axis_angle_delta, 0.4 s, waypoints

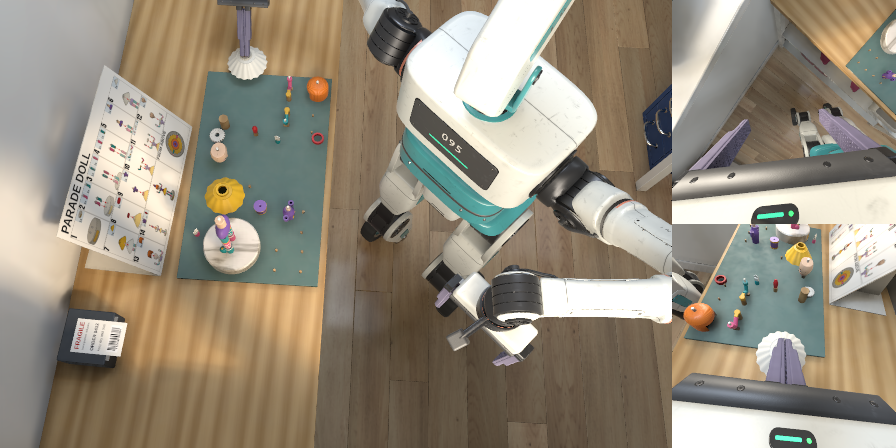R 156 -648 93, 47 44 -76, 69 -73 0, 1. L 357 258 404, 0 0 -100, 0 -100 0, 128. Base. Camera 663 206 1436, -24 -23 -94, -73 69 2

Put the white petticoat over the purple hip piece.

right position: 0.0 0.0 -2.6; rotation: -0.40 0.89 -0.23 0.2; gripper: 1.5
left position: 0.0 0.0 0.0
base: 0.0 0.0 0.0
